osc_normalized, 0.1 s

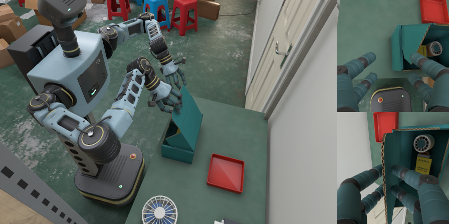R 478 -34 269, 65 -2 -76, -76 2 -65, 5, tips 19 -15 131, 19 5 131, -19 4 131, -19 -16 131. L 452 167 202, 54 -25 -80, -8 -97 25, 50, tips 19 33 131, 19 -33 131, -19 -33 131, -19 33 131. Base. Camera 583 -597 911, -15 63 -76, 97 25 1

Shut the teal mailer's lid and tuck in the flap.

[-0.006, 0.006, -0.001, -0.001, -0.014, 0.000, 1.00, 0.000, 0.042, -0.026, 0.000, -0.065, -0.046, 0.000, -0.063, -0.046, 0.000, 0.069, -0.045, 0.139, 0.024, -0.026, -0.057, 0.027, -0.051, 0.10, 0.000, 0.000, 0.000, 0.000, 0.000, 0.000, 0.000, 0.000, 0.000, 0.000, 0.000, 0.000, 0.000, 0.000, 0.000]
